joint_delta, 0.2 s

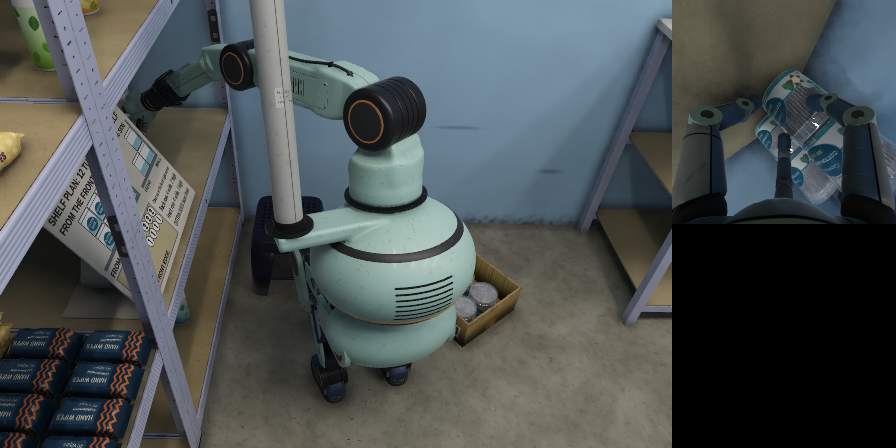R joints -32 76 36 68 12 -85, 685 534 529, 51 63 -59, 36 46 81, 57, tips 0 -37 147, 32 18 147, -31 18 147. Torso joints 22. Base. Camera -855 369 1393, 71 -24 -66, -30 -95 2

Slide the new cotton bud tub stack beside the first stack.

R505474544489500506502t500497500i502502500m498502500 B500500500
